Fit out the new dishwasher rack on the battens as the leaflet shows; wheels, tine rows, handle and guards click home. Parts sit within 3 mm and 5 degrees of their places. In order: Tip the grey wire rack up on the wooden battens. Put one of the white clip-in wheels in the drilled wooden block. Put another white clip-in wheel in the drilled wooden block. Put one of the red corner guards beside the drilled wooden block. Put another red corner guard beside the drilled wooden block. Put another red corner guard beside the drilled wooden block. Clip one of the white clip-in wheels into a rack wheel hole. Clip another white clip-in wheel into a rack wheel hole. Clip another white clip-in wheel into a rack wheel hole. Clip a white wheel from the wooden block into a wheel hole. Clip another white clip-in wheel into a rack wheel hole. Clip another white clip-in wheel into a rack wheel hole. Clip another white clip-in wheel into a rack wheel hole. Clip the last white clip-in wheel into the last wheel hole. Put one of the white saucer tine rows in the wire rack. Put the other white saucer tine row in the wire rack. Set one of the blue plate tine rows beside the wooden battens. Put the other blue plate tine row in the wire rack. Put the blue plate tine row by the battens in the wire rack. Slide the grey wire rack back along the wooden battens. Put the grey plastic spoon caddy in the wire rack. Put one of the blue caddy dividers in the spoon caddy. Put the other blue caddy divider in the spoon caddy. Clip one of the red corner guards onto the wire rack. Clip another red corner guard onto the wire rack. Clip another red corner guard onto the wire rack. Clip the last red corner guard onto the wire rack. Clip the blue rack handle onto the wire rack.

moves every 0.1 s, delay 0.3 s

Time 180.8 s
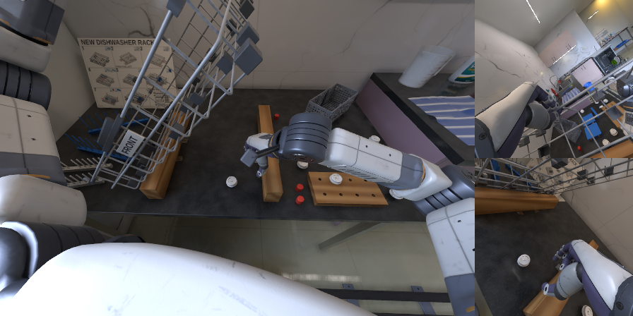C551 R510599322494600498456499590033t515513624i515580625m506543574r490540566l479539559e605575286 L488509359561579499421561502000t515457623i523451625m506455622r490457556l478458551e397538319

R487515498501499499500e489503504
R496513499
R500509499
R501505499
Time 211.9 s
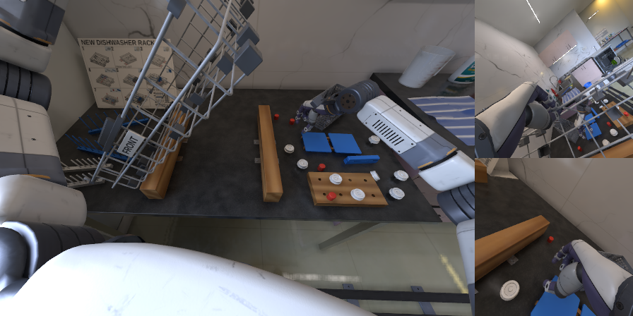C551 R563607375485599502475495597024t515520624i515574626m506543574r490540566l478539559e615572279 L488509359561579499421561502000t515457623i523452625m506455622r490457556l478458551e397538319

R489495528500518505500
R489495528500518505500
R488495529500518505500
R488496528500518505500
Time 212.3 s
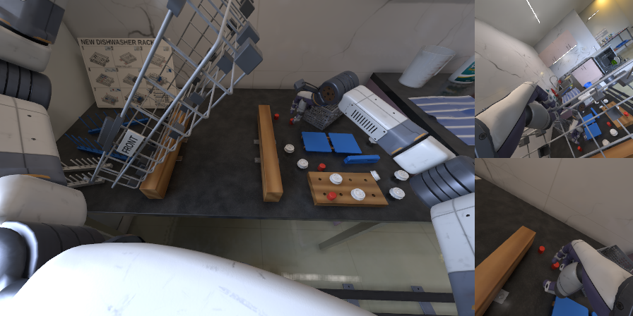C551 R557605388479598505503495600024t515520624i515574626m506543574r490540566l478539559e605570288 L488509359561579499421561502000t515457623i523452625m506455622r490457556l478458551e397538319

R489496528500519505500
R490498526501517504500
R491502522501515504500
R494508515500510503500
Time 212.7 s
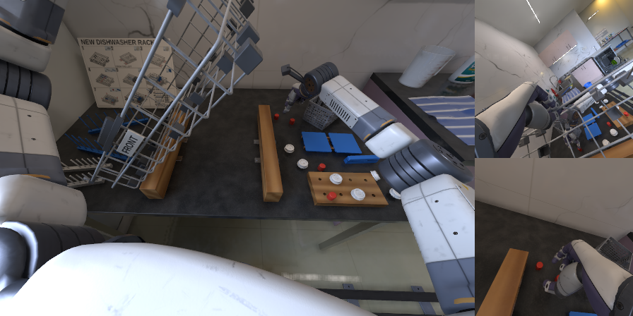C551 R551603403473596512533498594024t515520624i515574626m506543574r490540566l478539559e591568296 L488509359561579499421561502000t515457623i523452625m506455622r490457556l478458551e397538319

R497514508500506501500
R499514503
R500510500
R501505499
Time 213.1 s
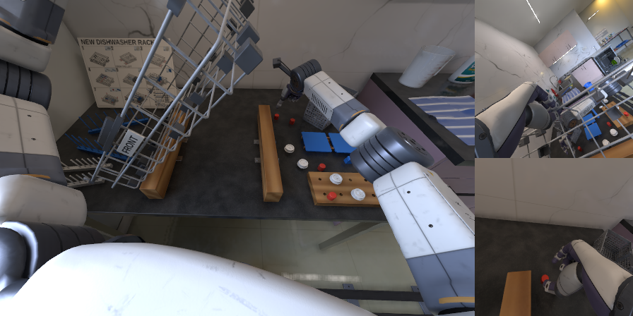C551 R548606412471594517550501586024t515520624i515574626m506543574r490540566l478539559e576565302 L488509359561579499421561502000t515457623i523452625m506455622r490457556l478458551e397538319

hold
hold
hold
hold
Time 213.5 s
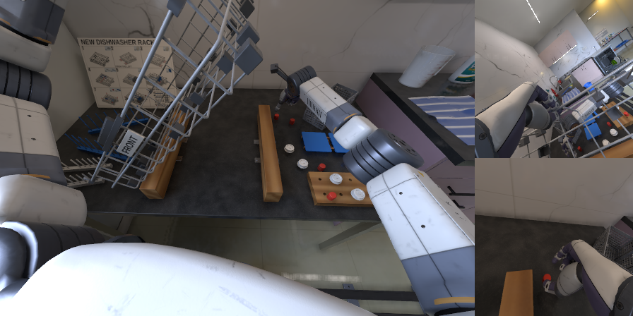C551 R548610412471594517552500586024t515520624i515574626m506543574r490540566l478539559e574567303 L488509359561579499421561502000t515457623i523452625m506455622r490457556l478458551e397538319

R500504498
R500511498
R501518498
R501521498501500501500
R501520498e500507499
R501517499
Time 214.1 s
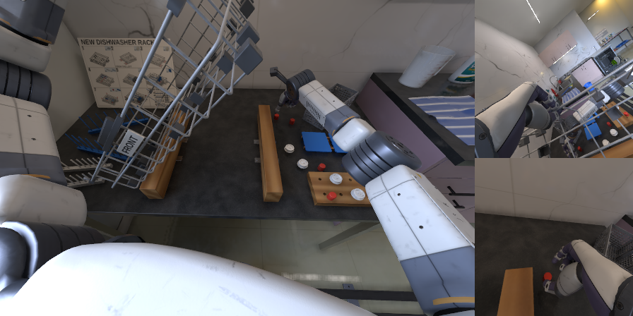C551 R547613412471594517551500586024t515520624i515574626m506543574r490540566l478539559e574568302 L488509359561579499421561502000t515457623i523452625m506455622r490457556l478458551e397538319

R501511499
R500508498
R500503499
R500501499
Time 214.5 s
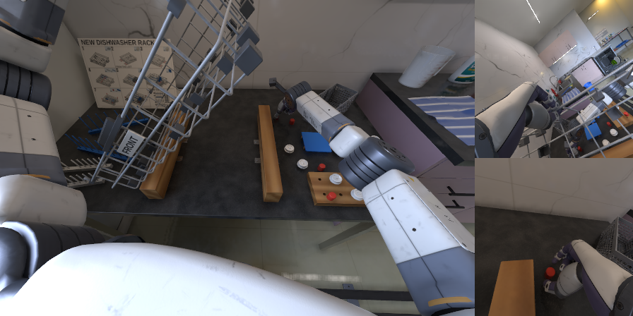C551 R548622412470594518551500586024t515520624i515574626m506543574r490540566l478539559e573572302 L488509359561579499421561502000t515457623i523452625m506455622r490457556l478458551e397538319

hold
Rt500505500i500495500
hold
Rt500505500i500495500
Rt500504500i500494500
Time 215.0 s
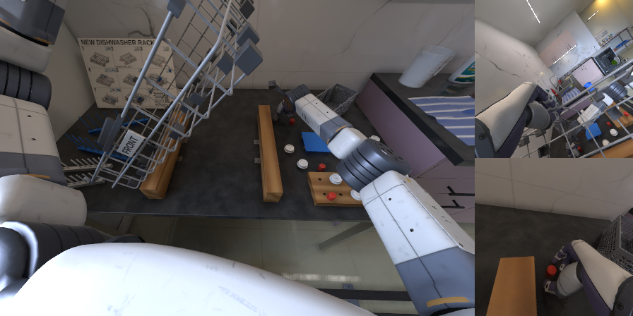C551 R548624412470594518552500586024t515520624i515574626m506543574r490540566l478539559e572573301 L488509359561579499421561502000t515457623i523452625m506455622r490457556l478458551e397538319

Rt500504500
Rt500504500i500494500
Rt500504500i500494500
Rt500504500i500494500
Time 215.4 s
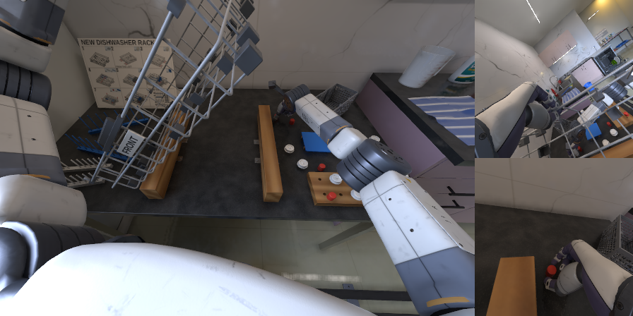C551 R548624412470594518552500586016t515525624i515569626m506543574r490540566l478539559e572573301 L488509359561579499421561502000t515457623i523452625m506455622r490457556l478458551e397538319

Rt500501499i500497499
Rt500506499i501494498m500500499r500500499l500501499
Rt501510497i502490496m500500497r500500497l501501498
Rt501512497i502489497l501501497
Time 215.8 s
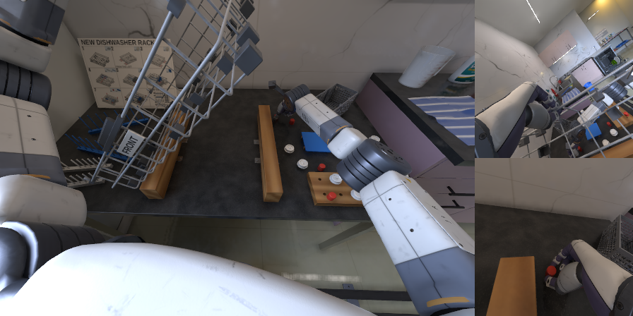C551 R548624412470594518552500586009t515528625i515563626m506543574r490540566l478539559e572573301 L488509359561579499421561502000t515457623i523452625m506455622r490457556l478458551e397538319

Rt501513497m500500497r500500497
Ri501489497m500500497r500500497l501500498
Rt501508498i501492498m500500497l500500498
Rt500505499i500494499m500500497r500500497l500500498
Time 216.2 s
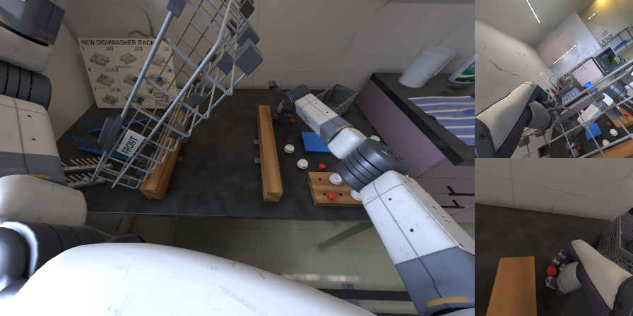C551 R548624412470594518552500586008t515529624i516561625m507543572r490540564l479540557e572573301 L488509359561579499421561502000t515457623i523452625m506455622r490457556l478458551e397538319

Ri501494498m500500497r500501498l500501498
Rm500501498
R501495499r500502499
R501490499
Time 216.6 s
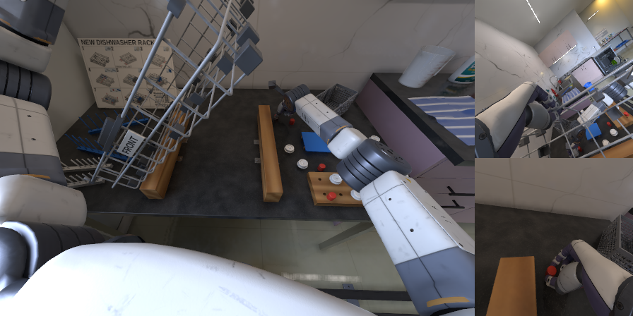C551 R548624412470594518552500586008t515529624i516562626m507543568r490540560l479540555e572573301 L488509359561579499421561502000t515457623i523452625m506455622r490457556l478458551e397538319

R501481498
R503475496
R509474487
R515478477
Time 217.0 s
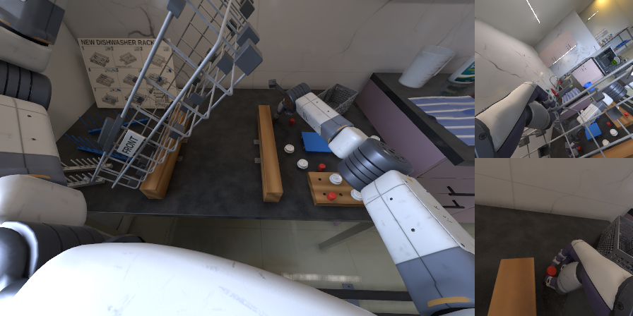C551 R548622412470594518551500586009t515529625i516562625m507544566r490542559l479541553e573572301 L488509359561579499421561502000t515457623i523452625m506455622r490457556l478458551e397538319

R523486466t501507498
R528493458499500500500t501508498i501493498e554506473
R531497454t501509498i501492498m500500499r500500499l500500499e553505469
R531498453t501510497i501491497m500500498r500501498
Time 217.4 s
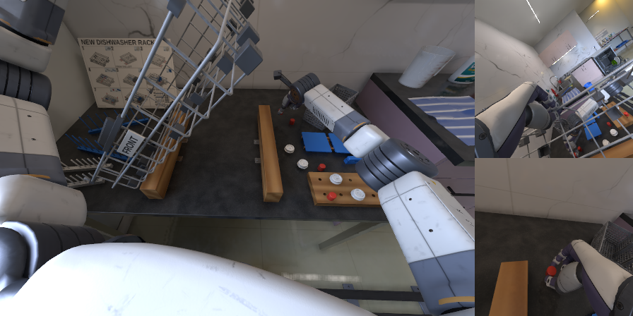C551 R550613408471594518552499586009t515529625i516562625m507544566r490542559l479541553e584571299 L488509359562579499421562502000t515457623i523452625m506455622r490457556l478458551e397538319

R531498453t501511497i501489497m500500497l500501498
R530498453t501512497i502488497
R530498454r499501499
R531498454i502488496m500501499e535496459
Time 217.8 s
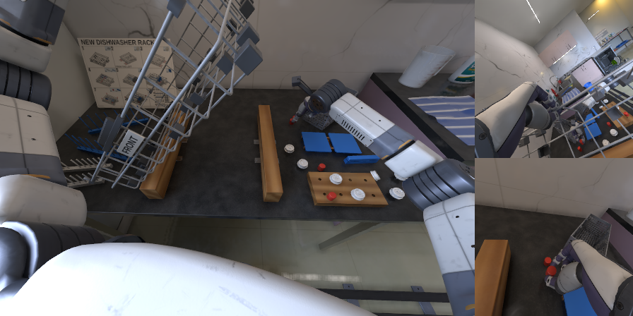C551 R563610389471594518552500585008t515530624i516562625m507544565r490542558l478541553e606573286 L488509359561579499421561502000t515457623i523452625m506455622r490457556l478458551e397538319

R531498454
R531498453
R530498453499500499500
R530498454
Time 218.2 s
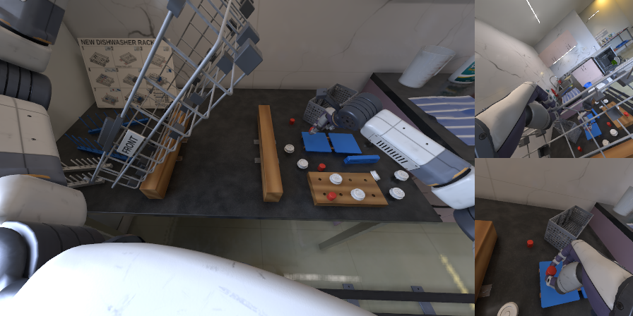C551 R576609370471594518552499585008t515530624i516562626m507545563r490543557l478542551e622574269 L488509359561579499421561502000t515457623i523452625m506455622r490457556l478458551e397538319

R531498454
R531497454
R530497455t501508498i501493498r500500499
R528499457t500505499i500496499m500499501r500499500
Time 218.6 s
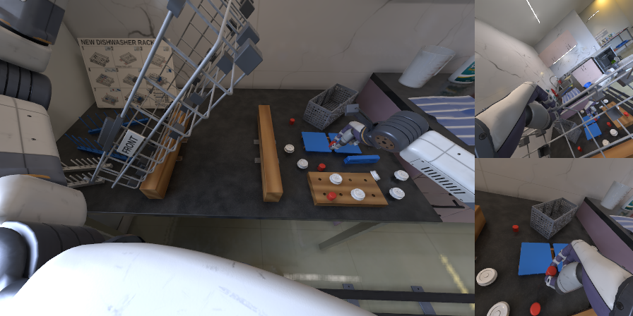C551 R589608350472594518552499585009t515530624i516561625m507545563r489543556l478542551e634571249 L488509359561579499421561502000t515457623i523452625m506455622r490457556l478458551e397538319

R523503465m500499502r500499501l501499501
R517507474i501495499m500499503r500499502l501499502
R510513485r500499502
R504515494
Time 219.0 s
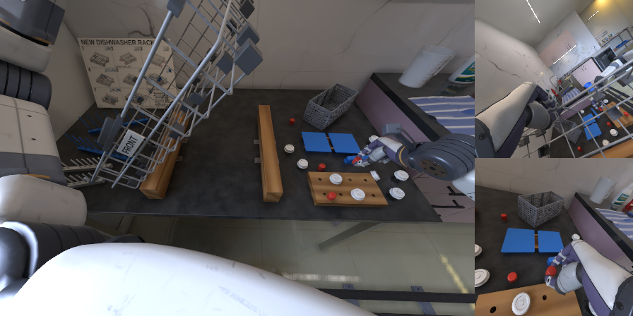C551 R602607331472594517552500585009t515529624i515562626m507545563r490543556l478542551e640565226 L488509359561579499421561502000t515457623i523452625m506455622r490457556l478458551e397538319

R502513498
R501509499
hold
R500501499
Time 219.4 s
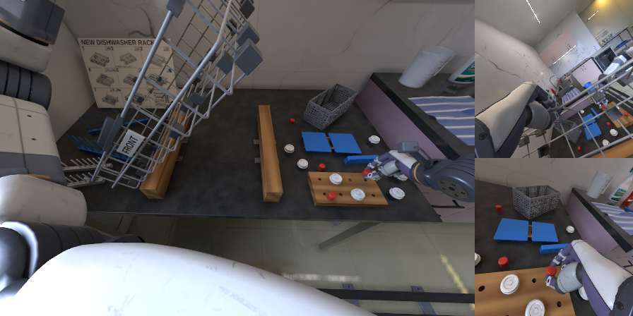C551 R607612324472594517552500585009t515529624i516562626m507544566r490542559l479541553e641562217 L488509359561579499421561502000t515457623i523452625m506455622r490457556l478458551e397538319

hold
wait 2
R501501499
R501502499499499499500
R500504500
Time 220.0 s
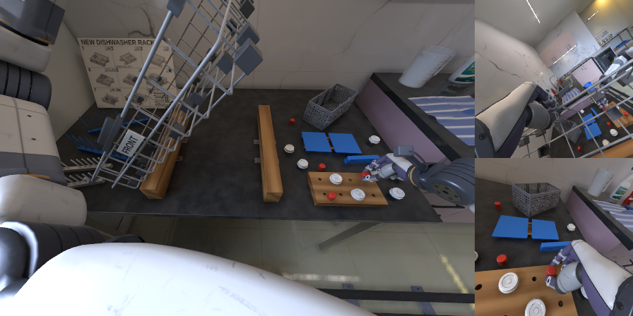C551 R607614324472594517552500585009t515529624i516562626m507544566r490542559l479541553e641562217 L488509359561579499421561502000t515457623i523452625m506455622r490457556l478458551e397538319

R500505500498500499500
R501506499
R501504499
R501503499
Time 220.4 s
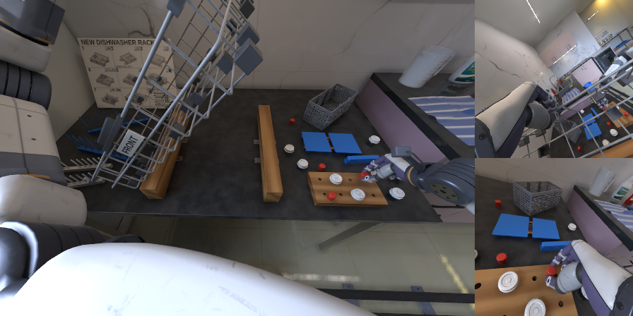C551 R607615324473595516551500586009t515529624i516562626m507544566r490542559l479541553e640563218 L488509359561579499421561502000t515457623i523452625m506455622r490457556l478458551e397538319

hold
hold
R500500499t501504499i500496499m500500501r500500501l500500501
Rt500501500i500498500r500500501l500500501
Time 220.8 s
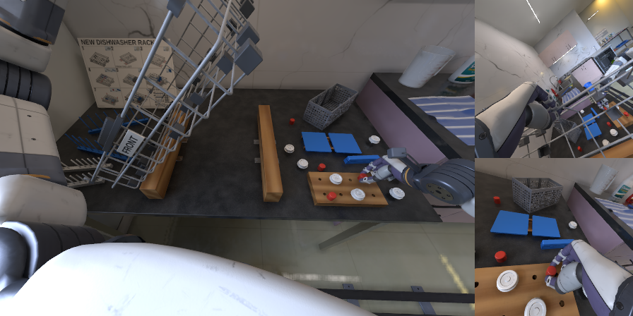C551 R607618324473595515551501586009t515529624i516562626m507544566r490542559l479541553e640564219 L488509359561579499421561502000t515457623i523452625m506455622r490457556l478458551e397538319

Rt500499500i500501500m500500499r500500499l500500499
Rt500497500i500503500m500500499r500500499l500500499
Rt500495500i500505500
Rt500492500i500509500m500500502r500499503l500500502
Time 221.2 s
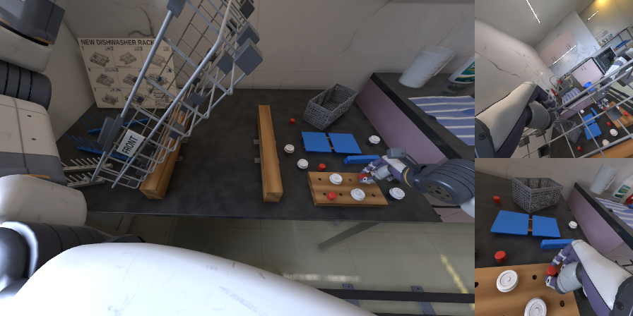C551 R607618324473595515551501586010t515529625i515563626m507544566r490542559l478541554e640564219 L488509359561579499421561502000t515457623i523452625m506455622r490457556l478458551e397538319

Rt500495500m499500504r500499505l500500503
Ri500504499m499500506r500500504l501500503
Rm500500506r500501503l500500503
Rm500500502r500500502l500500502
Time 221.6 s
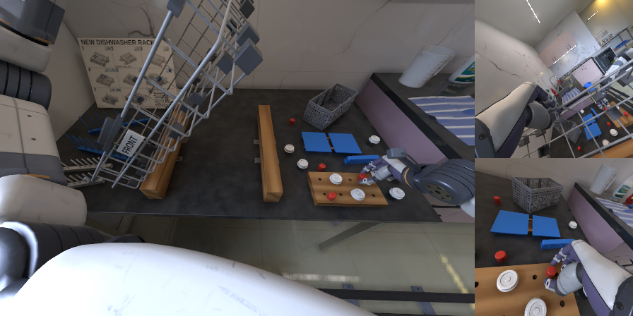C551 R607618324473595515551501586017t515524625i516568626m507544566r490541559l478540553e640564219 L488509359561579499421561502000t515457623i523452625m506455622r490457556l478458551e397538319

Rm500500502r500500502l500500502
Rm500500502
Rm500500502r500499501
Rr500499501l501499501
Ri499499500
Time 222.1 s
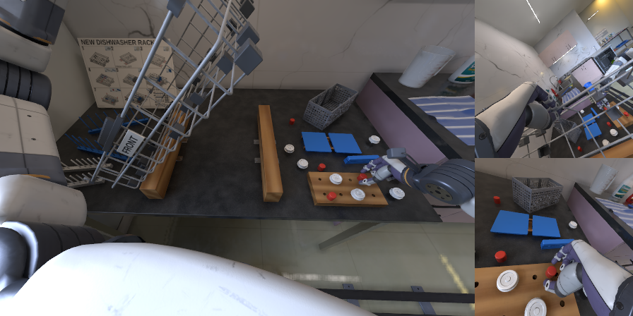C551 R607618324473595515551501586022t515521625i516572625m506544573r490541565l478540558e640564219 L488509359561579499421561502000t515457623i523452625m506455622r490457556l478458551e397538319

L501496498500500501500
R501497499 L504498498
R501494499 L507500498500500502500
R500489499 L510502498500500503500
R500485499 L513503498501500503500
R501480499 L515505498501500504500e506496503
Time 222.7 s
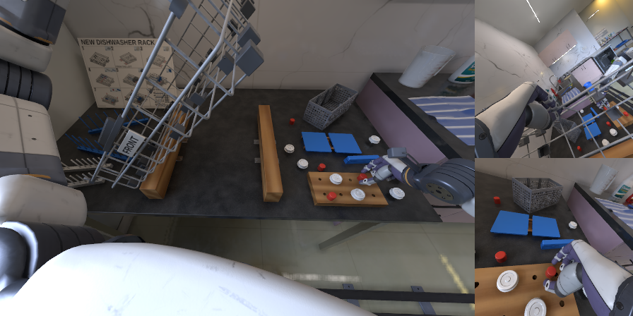C551 R607617324473595514551501586022t515521625i515572625m506544574r490540566l479539559e640564219 L489509359561579499421561502000t515457623i523452625m506455622r490457556l478458551e398538319

R501478498e501491500 L516506498500500504500e507495504
R500481499 L518508498500500504500e507496504
R500487499 L520510498501500505500
R500493499 L521511498501500506500
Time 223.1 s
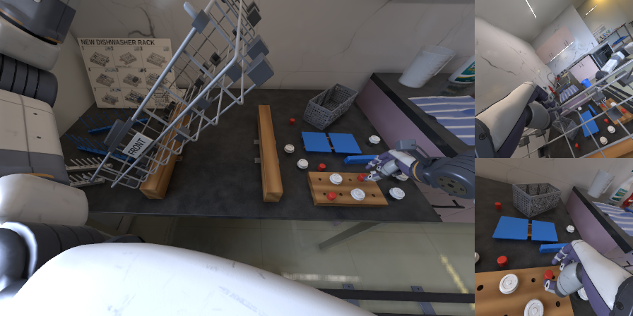C551 R607611324473595515552501586022t515521625i515572625m506544574r490540566l479539559e641562219 L494512359558582499418558502000t515457623i523452625m506455622r490457556l478458551e400537320

R501498499 L522513499500500506500
L522514498500500505500
L523516498500500505500
L523517498501500506500
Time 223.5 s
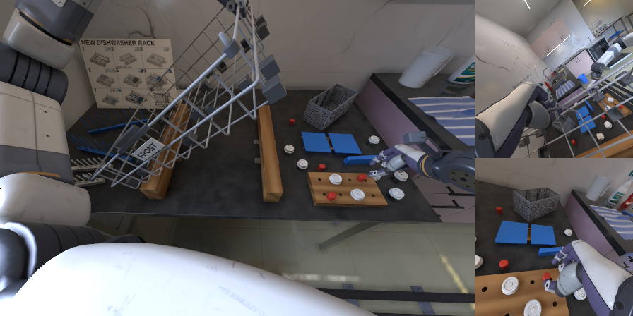C551 R607605324473595515552501586022t515521625i515572625m506544574r490540566l479539559e641560219 L502518359552586499414552502000t515457623i523451625m506455622r490457556l478458551e403537323

L523518498501500507500t504466481e514496506
L523519498501500507500e515495506
L523520499500500507500e515497506
L522522499500500506500e515498506
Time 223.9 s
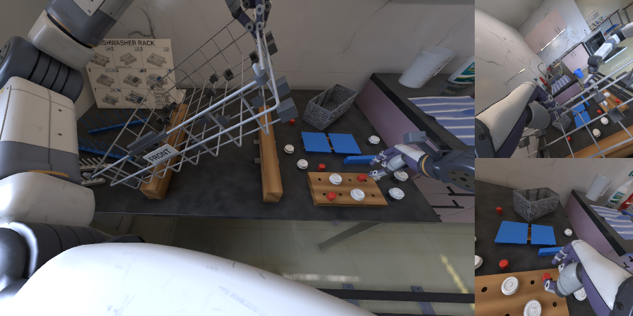C551 R607606324473595515551501586021t515521625i515572625m506544574r490540566l479539559e641560219 L512528359543590499410543502000t515457623i523451625m506455622r490457556l478458551e409537326

L522523499501500506500e515499506
L521524499501500507500i494520489e516500506
L520524499500500507500e517500506
L519525499500500507500e516500505
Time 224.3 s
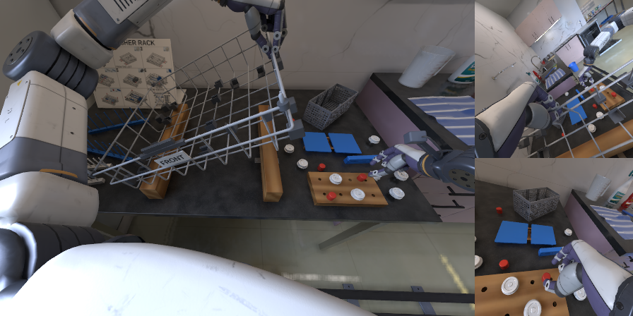C551 R607605324473595515551501586021t515521625i515572625m506544574r490540566l479539559e641560219 L520537359536593499407536502000t515456623i523451625m506455622r490457556l478458551e415535329

L518525499501500507500
L516525499501500506500
L515525499500500506500
L514525498500500506500t503467481i493521489
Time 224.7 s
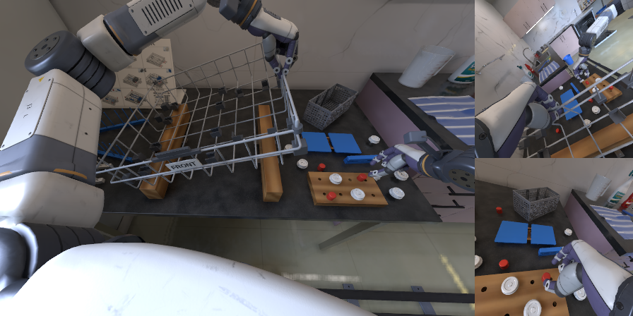C551 R607605324473595515551501586021t515521625i515572625m506544574r490540566l479539559e641560219 L530551359525597499403525502000t516456623i524451625m506455622r490457556l478458551e422536332

L513524498501500506500t503468482
L511524499501500506500e514501503
L510523499500500505500e514502503
L509521499500500505500e512502502
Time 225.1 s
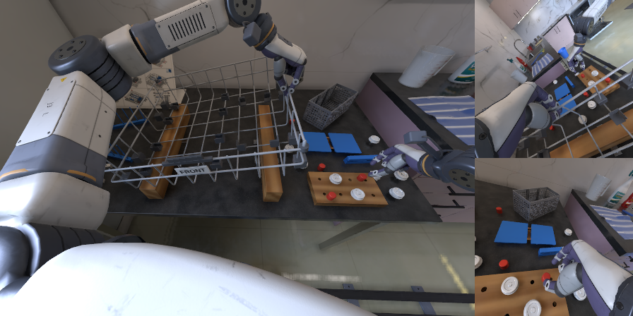C551 R607605324473595515551501586021t515521625i515572625m506544574r490540566l479539559e641560219 L536563359516599500401516502000t516456623i524451625m506455622r490457556l478458551e429538334

L508520499500500505500e512503502
L507517499501500504500e511503502
L506516499501500504500e508503501
L505514499500500503500e508502501
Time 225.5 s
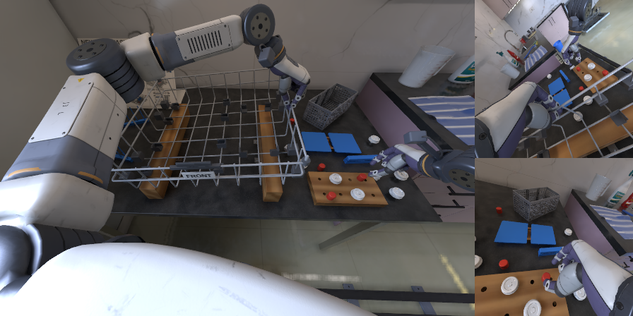C551 R607605324473595515551501586021t515521625i515572625m506544574r490540566l479539559e641560219 L540574359508600499400508502000t516456623i524451625m506455622r490457556l478458551e435539335

L504512499500500503500e508502501
L503509499e506502501
L502506499500501502500e503502500
L500502499e502500500
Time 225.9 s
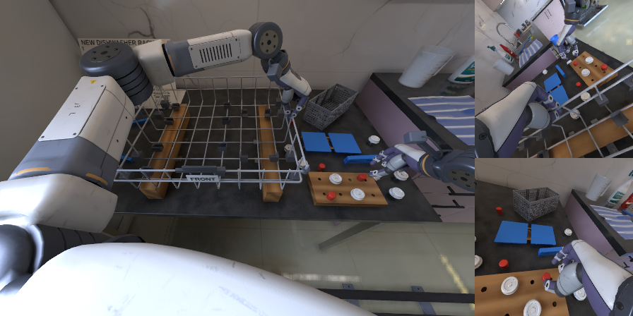C551 R607605324473595515551501586021t515521625i515572625m506544574r490540566l479539559e641560219 L542582359502600500400502502000t516456623i524451625m506455622r490457556l478458551e439540336

L500501500t502475488i494517492m499509495
Lt501491497i498506498m500503498
L499498499t500501500i500499500m500499500
Lt500503500i500498500m500497500
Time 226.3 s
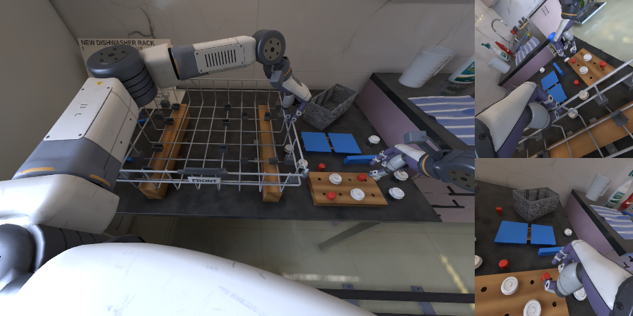C551 R607605324473595515551501586021t515521625i515572625m506544574r490540566l479539559e640560219 L543585359500600500400500502000t516456623i524451625m506455622r490457556l478458551e441542336

Lt499504500i501494501m500495500
Lt499516500i499481498m501481502r500500503l501502503
Lt499518500i501475497m501478502r500501504l500501503
Lt499515500i499481497m500481502r500502507l500501504
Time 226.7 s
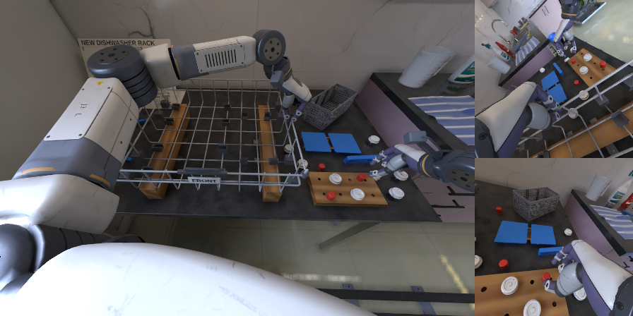C551 R607605324473595515551501586021t515521625i515572625m506544574r490540566l479539559e640560219 L543585359500600500400500502000t517459624i525448626m506453622r490457556l478458551e442542337

Li499493499r500501504l500501502
Li499501502r500499504l501502504
Li500502501r500500502
Lr500500502l501501503
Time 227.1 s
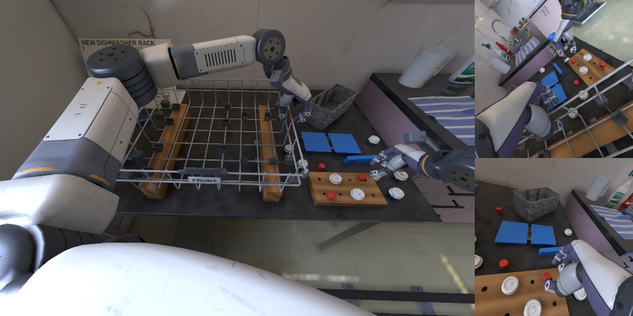C551 R607605324473595515551501586021t515521625i515572625m506544574r490540566l479539559e641560219 L543585359500600500400500503034t515476624i525425624m507430625r490459561l478459555e442542337

Lt500501501i500501500
Lr500501501l500500501
Lr500501501
hold
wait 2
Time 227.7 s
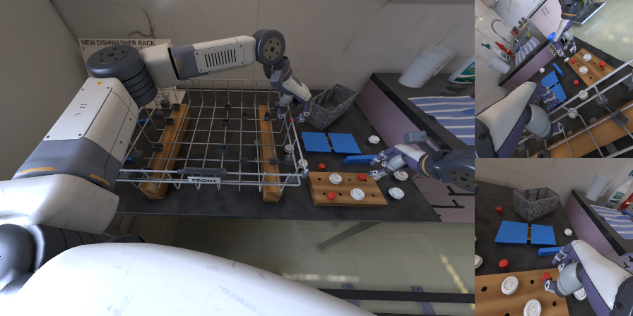C551 R607605324473595515551501586021t515521625i515572625m506544574r490540566l479539559e641560219 L543585359500600500400500503036t515479625i524428626m506428625r490460565l478461559e442542337

R500500501
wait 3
L500497500
L500493500
L500486500
L500480500
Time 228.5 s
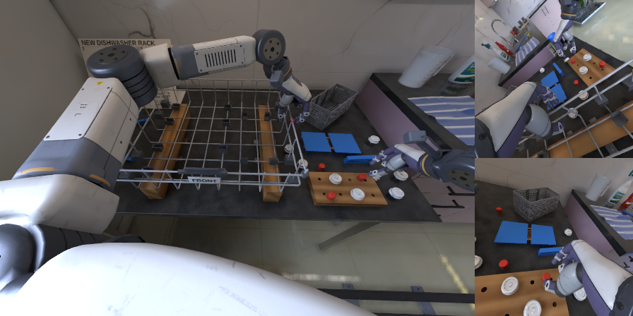C551 R607605324473595515551501586021t515521625i515572625m506544574r490540566l479539559e641560219 L543585359500600500400500503036t515479625i524428626m506428625r490460566l478461559e442542337

L500476500
L500475500
L500479500e502488498
L500485500e501490498
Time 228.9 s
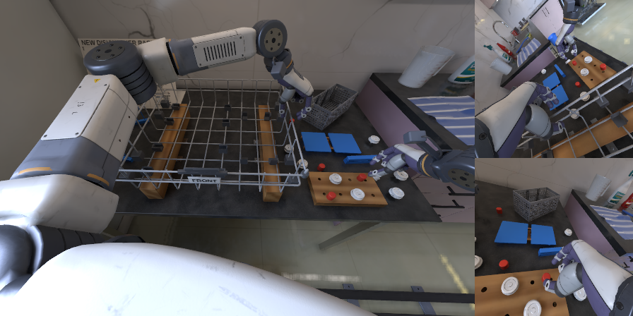C551 R607605324473595515551501586021t515521625i515572625m506544574r490540566l479539559e641560219 L543579359500600500400500503036t515479625i524428626m506428625r490460566l478461559e442539336

L500492500
hold
hold
hold
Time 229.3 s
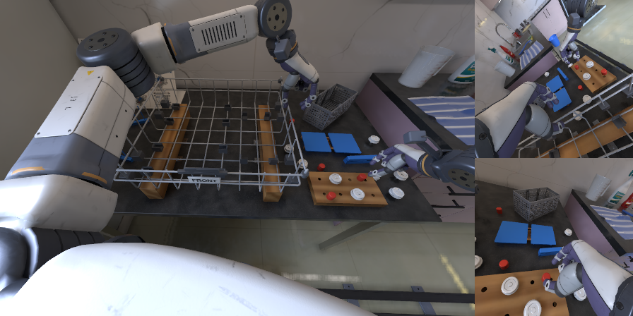C551 R607605324473595515551501586021t515521625i515572625m506544574r490540566l479539559e641560219 L543570359500600500400500503036t515479625i524428626m506428625r490460566l478461559e443535336

hold
Lt500501500i500498500
Lt500508501i498490502m499508496
Lt500519501i496478501m499522480
Lt500528499i493472498m500528459
Lt500525497i494478496m500519460
Li497488497m500506473
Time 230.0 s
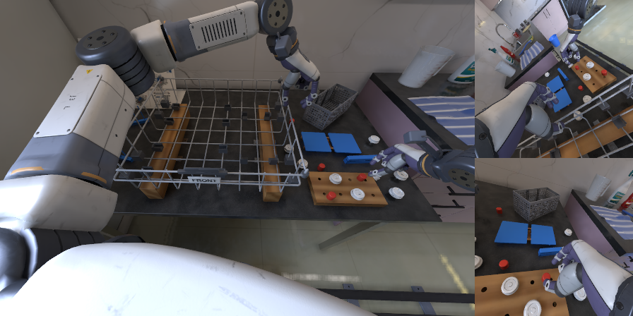C551 R607605324473595515551501586021t515521625i515572625m506544574r490540566l479539559e641560219 L543570359500600500400500503037t515479625i524427626m506428625r490460566l478461559e443534336

Li498496499m501501491
Lm501499495
hold
Lt500498501
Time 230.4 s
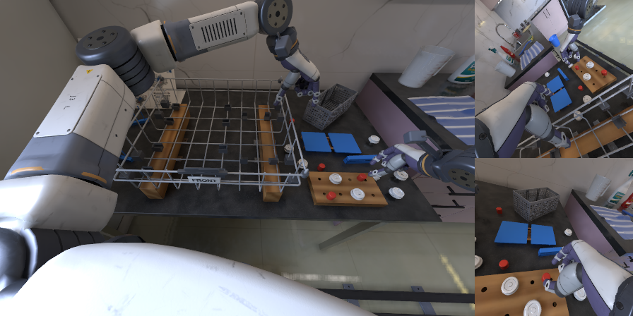C551 R607605324473595515551501586021t515521625i515572625m506544574r490540566l479539559e641560219 L543570359500600500400500503068t515510624i517396624m506457579r490460566l478461559e443534336

L500500500502499500500t500483502i499511502
L501500500504499500500t500484501
L503500499507498500500t500487500i500513500
L505500498510497501500t500491499i500510499
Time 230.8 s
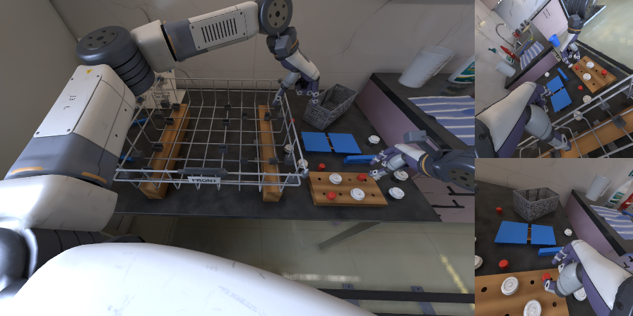C551 R607605324473595515551501586021t515521625i515572625m506544574r490540566l479539559e641560219 L543570359500600500400500503071t515512623i516395624m507456575r490460566l478461559e443534336

L505500497513496502500t500493500i500510500
L506500496515496501500t500493500
L507501496515495501500i500506500
L507501497515495502500t500495500i500505500e504480494
